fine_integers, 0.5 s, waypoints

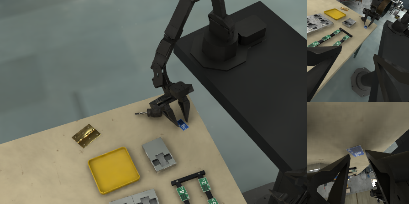R 359 -273 15, 0 67 -74, -100 0 0, 32. L 316 127 170, 20 -82 -53, -97 -25 2, 66. Camera 876 481 1291, -30 -54 -79, -85 52 -4
35860,-27349,1527,-17941,17877,6949,3218,31584,12728,16968,18407,-14068,9980,6600

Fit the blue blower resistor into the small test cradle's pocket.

36012,-27296,2509,-17881,18072,6923,1405,31616,12726,16974,18411,-14075,9987,6600
